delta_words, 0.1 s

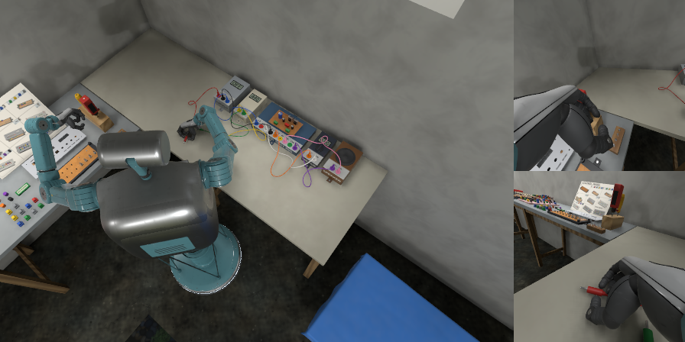R -440 1529 949, -20 86 -46, -91 0 40, 9, tips 17 30 107, 18 64 108, 6 43 74. L -857 1265 886, 49 87 9, 18 0 -98, 9, tips 18 -30 107, 18 -64 108, 7 -44 75. Base. Camera 1527, -3 90 44, 100 3 0

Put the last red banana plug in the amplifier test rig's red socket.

R down 5 tipaway 0t500500500i500500500m500500500 L right 0 close 1t500501501i500500500m500500500 B500500500
